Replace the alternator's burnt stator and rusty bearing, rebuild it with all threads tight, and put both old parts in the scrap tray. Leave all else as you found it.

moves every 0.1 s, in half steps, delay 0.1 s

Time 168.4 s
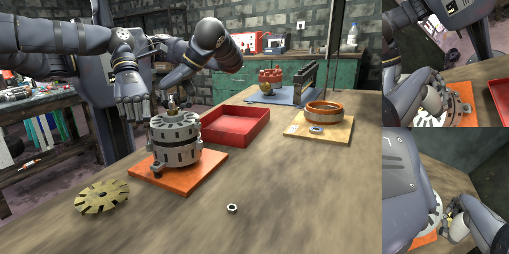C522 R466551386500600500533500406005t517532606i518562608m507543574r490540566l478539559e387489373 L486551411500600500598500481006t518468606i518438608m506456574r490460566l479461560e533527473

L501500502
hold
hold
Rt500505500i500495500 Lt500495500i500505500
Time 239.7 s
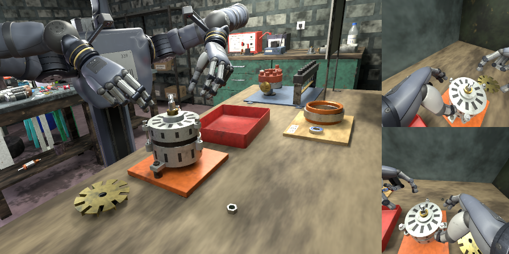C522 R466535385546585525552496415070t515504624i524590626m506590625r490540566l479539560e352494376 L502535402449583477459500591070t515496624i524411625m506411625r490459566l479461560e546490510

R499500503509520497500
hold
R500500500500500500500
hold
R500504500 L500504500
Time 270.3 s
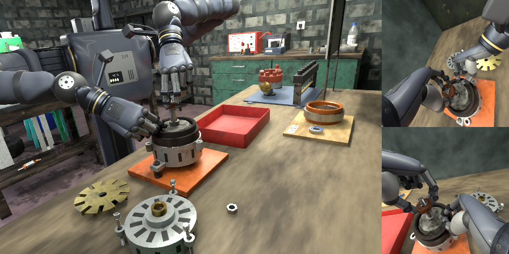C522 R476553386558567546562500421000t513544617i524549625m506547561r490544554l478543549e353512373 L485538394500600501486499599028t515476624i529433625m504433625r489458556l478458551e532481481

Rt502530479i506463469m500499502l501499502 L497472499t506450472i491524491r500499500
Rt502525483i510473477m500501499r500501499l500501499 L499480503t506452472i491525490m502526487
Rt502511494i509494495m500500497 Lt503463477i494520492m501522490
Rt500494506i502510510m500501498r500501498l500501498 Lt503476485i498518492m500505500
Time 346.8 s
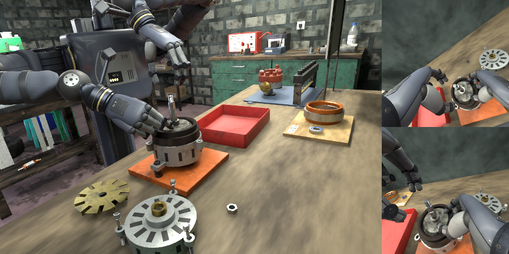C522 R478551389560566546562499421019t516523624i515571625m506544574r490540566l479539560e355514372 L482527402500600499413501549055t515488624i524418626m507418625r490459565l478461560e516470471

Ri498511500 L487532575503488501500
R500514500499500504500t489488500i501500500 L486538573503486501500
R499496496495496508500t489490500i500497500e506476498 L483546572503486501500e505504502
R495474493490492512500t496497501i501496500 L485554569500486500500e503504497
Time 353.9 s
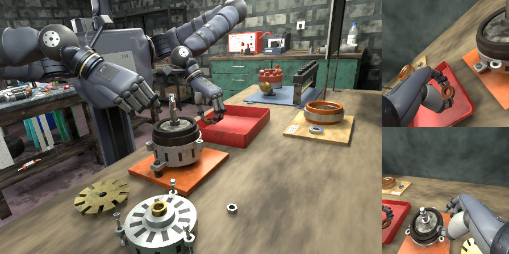C522 R473537382539583540572500430025t515519624i515574625m506543574r490540566l479539560e355499374 L510568436500600500419500559033t515478624i524431625m506430625r490457556l478458551e542486501

L508528499t502484497i498509498m500507498
L504532501t502487497i498507498m500506498
L501532502
L500532500
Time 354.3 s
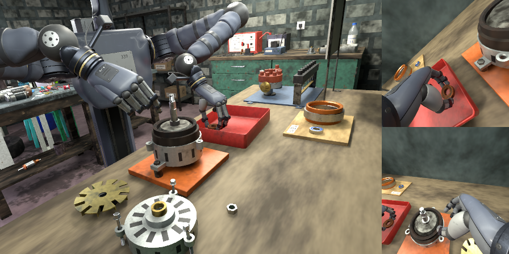C522 R473537382539583540572500430025t515519624i515574625m506543574r490540566l479539560e355499374 L512575436500600500420499560033t515479624i523431625m507430625r490457556l478458551e544490502

L500530500i499507499
L500528500
L500516500e498506490
hold
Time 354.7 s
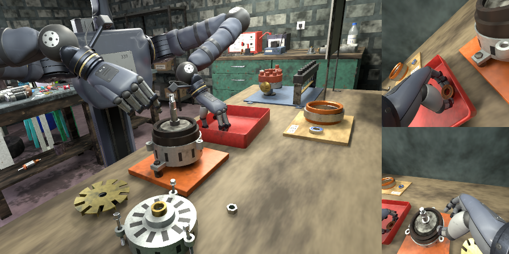C522 R473537382539583540572500430025t515519624i515574625m506543574r490540566l479539560e355499374 L512581436500600500420500560033t516479624i523431626m507430625r490457556l478458551e545495500

L498500501
hold
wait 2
Lt500493499i500504499m500503499
Lt500499500i500500501m500501500
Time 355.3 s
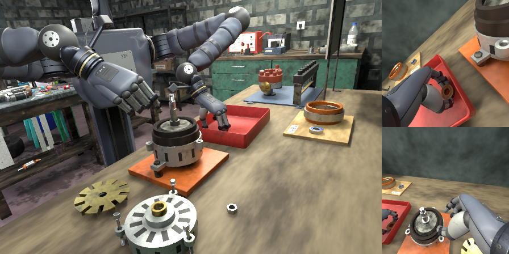C522 R473537382539583540572500430025t515519624i515574625m506543574r490540566l479539560e355499374 L512581436500600500420500560033t516479624i523431626m507431625r490457556l478458551e544494499

Lt500501500i500498500m500499500
Lt500502500i500497500m500497500
Lt500503500i500496500m500496500
Lt500506500i500491500m500493500r500501502l500501501
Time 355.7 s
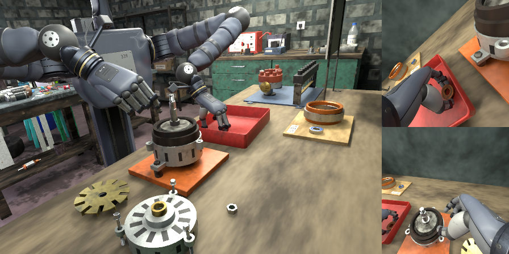C522 R472537382539583540572500430025t515519624i515574625m506543574r490540566l479539560e355499374 L512581436500600500420500560038t515481624i524429626m507428625r490457556l478458551e544494499

Lt500504500i500491499r501504503l501503503
Lt500501500i500492499r500501505l501502505
Li500498500r500501503l501501503
Li500502500r500499505l500500502
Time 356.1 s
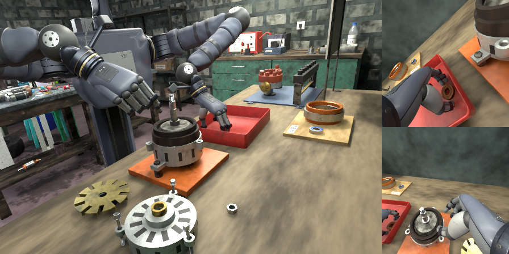C522 R473537382539583540572500430025t515519624i515574625m506543574r490540566l479539560e355499374 L512581436500600500420500560050t515485624i524419625m507422625r490459560l479461555e544494499

L500500500l500499503
Lr500499503
Lr500500502l500500502
Ll500500501
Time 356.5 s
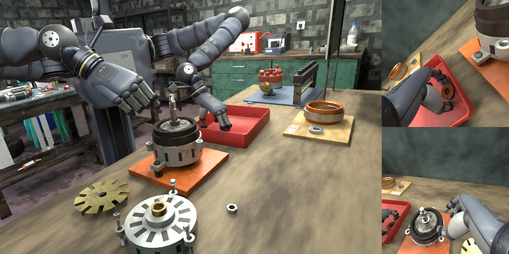C522 R473537382539583540572500430025t515519624i515574625m506543574r490540566l479539560e355499374 L512581436500600500420500560048t515485624i524421625m507422625r490459565l478460558e544494499

Lr500501501
Rt500499500i500502501m500500501 Lr500501501l501500501
Rt500493501i501510502m500501511
Rt500482501i501519501m499513533
Rt500474499i507525498m499543546
Rt500477498i506518498m501557536
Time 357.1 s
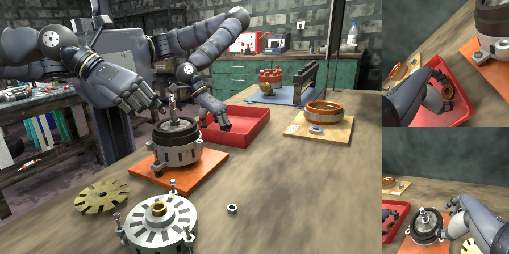C522 R473537382539583540572500430048t515507626i517590627m505549600r490540566l479539560e355499374 L512581436500600500420500560048t515485624i524421625m507422625r490460566l479461559e544494499

Ri506512498m501542515
Rm501524502
hold
Rt500499500
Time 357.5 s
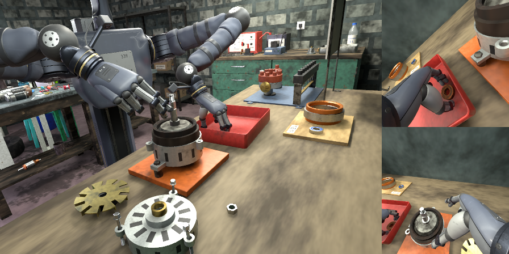C522 R473537382539583540572500430096t515489623i524605625m506603626r490540566l479539560e355499374 L512581436500600500420500560048t515485624i524421625m507422625r490460566l479461559e544494499

hold
Rt500508502i500496501m500497500 L500498500t500503500i500497500m500496500
Rt500506502i500494501m500496500 L500476500t500512500i500488500m500488500
Rt500507501i500496500m500496500 L500450500t500517500i500483500m500483500
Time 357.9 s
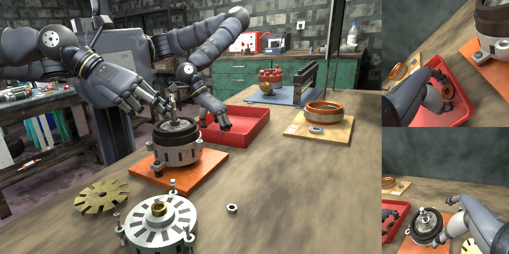C522 R473537382539583540572500430096t515492624i523600626m506604626r490540566l479539560e355499374 L512581436500600500420500560052t515487624i524420625m507419625r490460566l479461559e544494499

Ri500501499m500496500 L497434499t500514500e493458522
Ri500504498m500496500 L496430495e490456520
Rm500496500 L488432483491498505500e492466520
Ri501509498m500497500 L479436471481494513500e495478517
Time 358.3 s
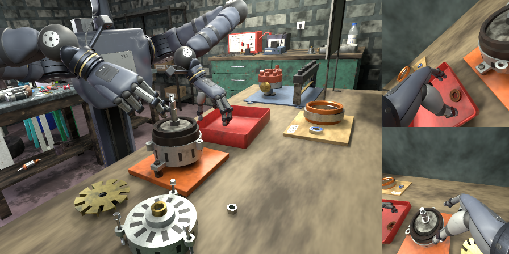C522 R472537382539583540572500430085t515497626i523595627m506599626r490540566l479539560e355499374 L511566435499600499420500559083t515503624i524404625m507404625r490460566l479461559e543486503

Rt500497500i501508498m500500499 L471438460474492518500
Rt500508502i500501500m500495500r500500499l500500499 L466440453471492519500
Rt500501500i500501500m500499500r501500500l501500500 L461444450471492519500
Rt500500499i500498499 L462444448471492519500
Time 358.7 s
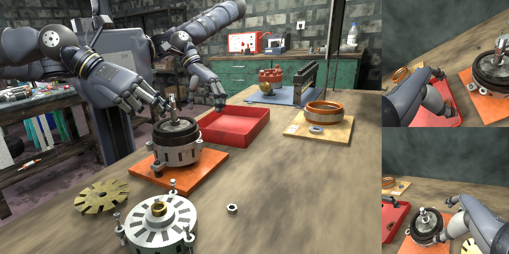C522 R473537382539583540572500430083t515500626i524600626m506595625r490540566l478539559e355499374 L504553425487597479416501555084t515503624i524404625m507404625r490460566l479461559e542483505

Ri500500499r500500501 L462446448471492519500e491492482
L462448448471492519500e490492478
L465456455474492516500
L473468465479494512500
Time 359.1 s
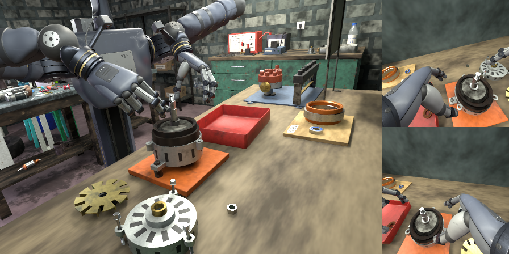C522 R472537382539583540572500430083t515497624i523595627m506596625r490540566l479539560e355499374 L495541413476588458413500549084t515503624i524404625m507404625r490460566l479461559e541482501

Rt500506501i500505499m500497500r500500499 L484484480488496507500
Rt501523501i500497501m500489500r500500497l500500498
Rt500499500i501503498m500501500r500500499l499500500 L500500500
Ri501503498r500500501l500500501
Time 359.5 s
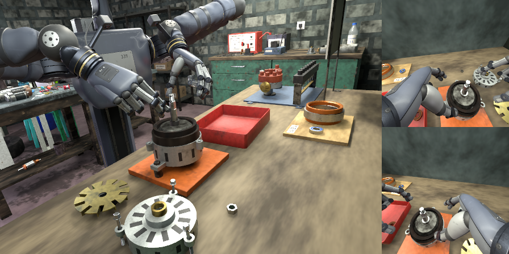C522 R473537382539583540572500430067t515510626i523595628m506589625r490540565l479539559e355499374 L492537409474583451412500547084t515503624i524404625m507404625r490460566l479461559e540482498

R500502500l500500501 L500502500
R500522500 L500522500
R501548502i500504498 L499548498
R501562502i500504498e503518497 L499562498e505530479
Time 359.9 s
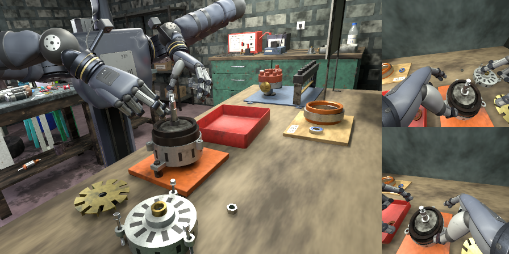C522 R472541382539583540572500430083t515498625i524595627m506596625r490540566l478539560e355500374 L492541409474583451412500547084t515503624i524404625m507404625r490460566l479461559e540483497

R502562499t501515501i500501500m500492500r500500499l500500499e503518497 L499564498e503530480
R500558500t502534499i499492501m500483499r500500497l501500497e505520496 L497558499e503532480
R501552502t503547493i499482502m500478497e505520496 L497552499e504532482
R506536506t499484499i501504498m500509500r500500501l500500501 L495536493e502524482
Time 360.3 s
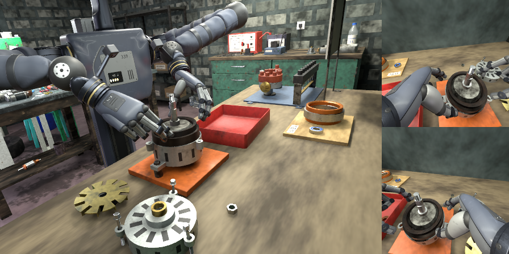C522 R473554382539583540572500430050t516521625i523590628m506583625r490540564l479539558e356504373 L492554408474583451412500547084t515503624i524404625m507404625r490460566l479461559e541490493

R511524513t498468500i501510497l500500502 L493520488e494514479
R522524520t497460499 L493510479e492504477
R525514521t499480497r500500501 L491506476e492500477
R518500519t500497499i501500499 L487498477e490498478
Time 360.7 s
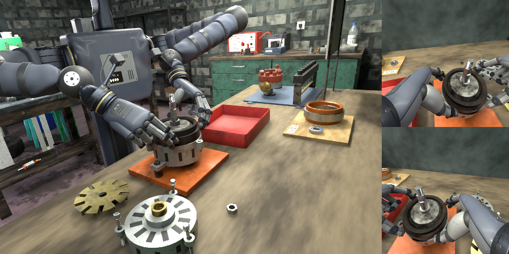C522 R476558384539583540572500430087t515495624i523597626m506596625r490540566l479539559e359506372 L491558405474583451412500547086t515504624i523402625m507404625r490460566l479461559e540494488

R514496521t501509502i501497501m500497500 L481496477i501503501e487496475
R517496524t502520503i501490502m500492500r500500497l500501498 L482498473t504496501i503505502
R522498526t505525503i502484503m500489500l501500497 L482500473t506494501i503509502
R520500525t506530502i502482503m501487499r500500497l501500497 L484500478t508492502i504510503m500502500
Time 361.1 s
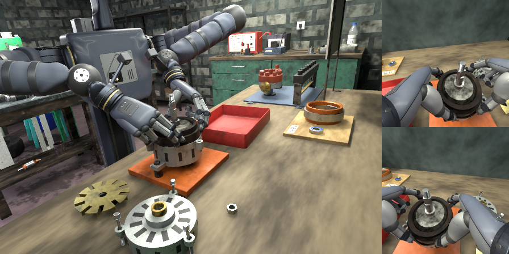C522 R478558387539584539571500429092t508493623i520603624m505596625r490540564l479540558e363506371 L489558401475584451411500546096t508509622i521394623m505400625r490460566l479461559e538493484

Rr500500497l501501498 Lt509479504i502516504m501510501r500500498l500500499
Rr500500497l500500498 Lt509464502i502524504m502519500r500500497l500500497
Rr500500497l500500498 Lt510447498i501533504m502527499r500500497
Rr500500497l500500498 Lt512441495i501536504m502531498r500500497l501500498
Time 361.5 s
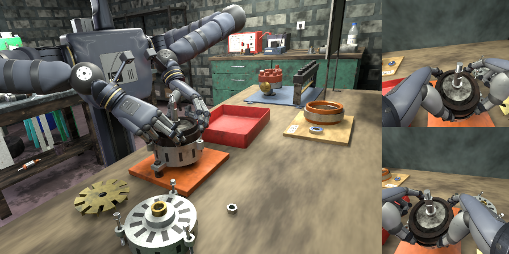C522 R479558387539584539570501429091t504494623i519603624m504596625r490540561l479540555e364506371 L488558401475584451411500545096t504508622i520393623m504399624r490460564l479460557e537493483

Rl500501498 Lt512440494i502537504r500500497l501499498
R510498522 L487496488t513437492i501539503m502533497r500500497l501499498
R510488522r500501499l500501498 L487488488t513437491i501540503m502534497r500500497l500500498
R510480522 L487480488r500500497l500500498
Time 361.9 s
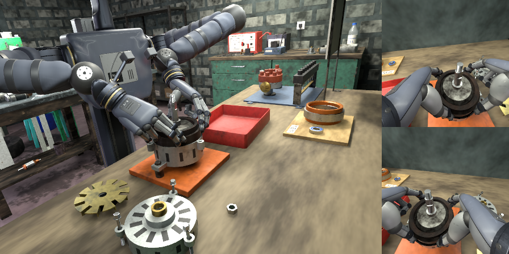C522 R479557387539584539570501428091t505495623i519604624m504597625r490540558l479541553e364506371 L489558401475584452411499545095t502506622i520392623m504399624r490460560l479460555e537493483

R510472522 L487472488t515437491l500500498
R510466522t511530503i504480504m502485500r499501499 L488464490r500499498l500499498
R510462522t511531502l500501500 L488462490e498478505
R509456520t511532502i504479504m502484500r500501499 L485456488e492474503
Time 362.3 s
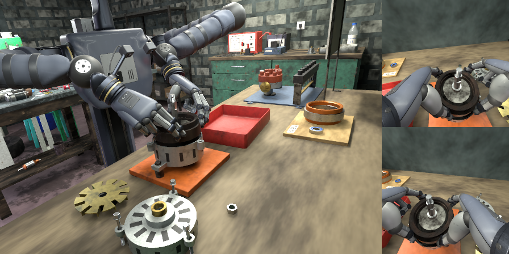C522 R479553387539584538569501428090t504495623i519604624m504597625r490541557l478541551e364505371 L489553400476584452410499544094t501505622i520392622m503399624r490459557l479459552e537491484

R509448520t511533501i504478503m502483499r500501499 L485448488r499499499l500499499e494472506
R510444522t511535501m502482499r500501500 L486444490e495472510
R508446523t511536501i503477503l501499501 L486444490e495474510
R508446523t511537501m502481499 L486444490r500498499e495474510
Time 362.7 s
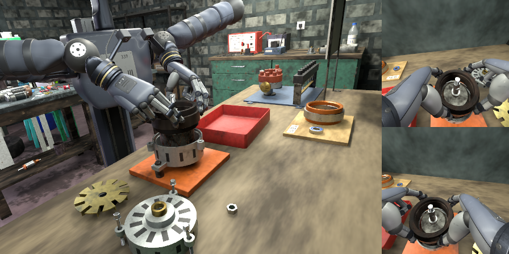C522 R479544387539584538569500428090t503496623i519604624m504597625r490542557l478542551e363501372 L489544400476584451410500544094t501505622i520392622m503398624r490458556l478458551e536486486

R510444522t511538501i503476504 L486444490e495474510
R510444522t512539500i504475503m502480498 L486444490e495476510
R508446523t512541500l500501499 L486444490e495478510
R508446523t512542499i504474503m502479498 L486444490496508501500e493478509
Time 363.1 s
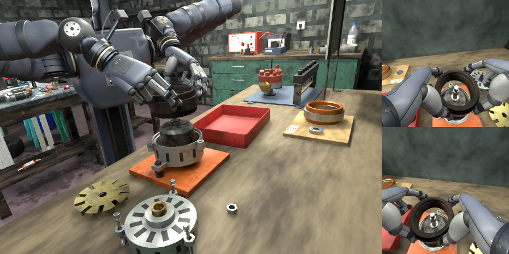C522 R479534387539584538569500428090t503496623i519604624m504597625r490542557l479541552e363496372 L489534400476584451410500544094t501505622i520392622m503398624r490457556l478458551e535480489

R508446523 L486444490e493478509
R507446521 L486446490e492480507
R508450523 L486450490e492482507
R508462523 L486462490
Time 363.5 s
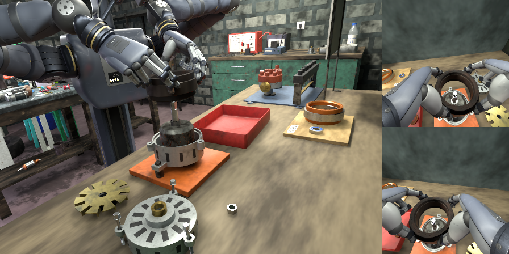C522 R479524387539584538569500428089t503496623i519604623m503597625r490542557l478542551e363492373 L489524400476584451410500544094t501505622i520392622m503398624r490457556l478458551e534476491

Rt512541500m502479499r500501499
L486488490
hold
Rt512543499i504473503m502478498
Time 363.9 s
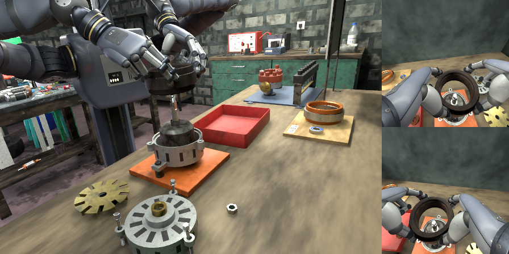C522 R479521387539584538569501428089t503496623i518604623m503597625r490543556l478542551e363491374 L489521400476584451410500544094t500505622i520392622m503398624r490457556l478458551e533474492

R525492516 L502492487
R551492507e547486496 L528492477
R576494498 L552494468
R589494493 L567494463
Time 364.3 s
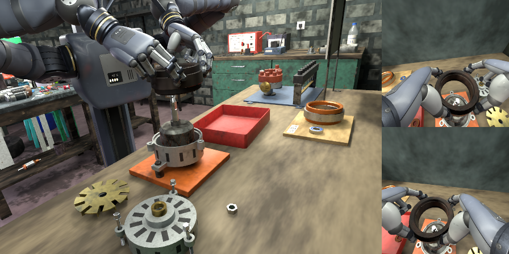C522 R485521385539584538569501428089t503496623i519604623m503597625r490543556l478542551e367490373 L494521398476584451410500544094t501505622i520392622m503398624r490457556l478458551e535475494

R593494492 L570494460
R591492493 L569492460e512518510
R589490493 L567490461
R589488493t512542499m502479498 L567488463
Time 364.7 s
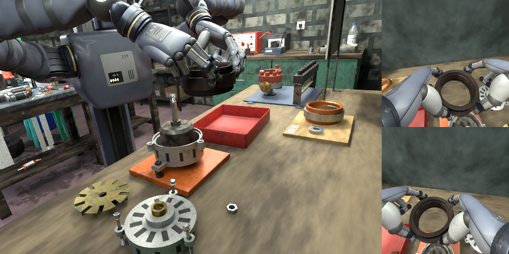C522 R503522378539584539570501428089t503496623i519604623m503597625r490543556l478542551e384490373 L512522391475584452410499544094t501505622i520392622m503398624r490457556l478458551e539481497

R592490495e588504515 L569490462
R593492494e590506521 L569492462
R585502495e587516522 L562502465
R574520499t511541500i504474504m502480499 L550520467
